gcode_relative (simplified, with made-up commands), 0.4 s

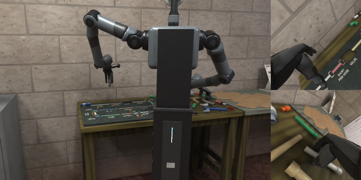R 552 -318 17, 0 0 -100, 45 -89 1, 35, tips 17 22 124, 26 73 125, 6 73 125, -13 40 66. L 386 452 181, 0 1 -100, -99 -13 0, 96, tips 17 13 122, 29 -106 123, 6 -107 125, -18 -107 121. Base. Camera -1363 101 543, 97 8 -23, 9 -100 0

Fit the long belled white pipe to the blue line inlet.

T1 G91 G1 X0.3 Y0.4 Z1.9 A0.0 B0.0 C0.0 S23.9
T1 M100 (thumb) 0.2 8.3 -0.7
T1 M100 (index) -1.1 -7.7 -0.3
T1 M100 (middle) 0.0 -6.3 -0.2
